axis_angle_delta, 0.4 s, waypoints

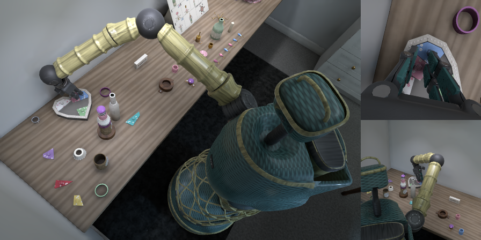R 844 -434 55, -21 -24 -95, -77 64 1, 23. Base. Camera 538 294 1154, -19 -45 -87, -98 8 17

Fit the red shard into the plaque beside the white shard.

position: 0.1 0.9 2.7; rotation: 0.02 0.05 1.00 1.7
base: 0.0 0.0 0.0
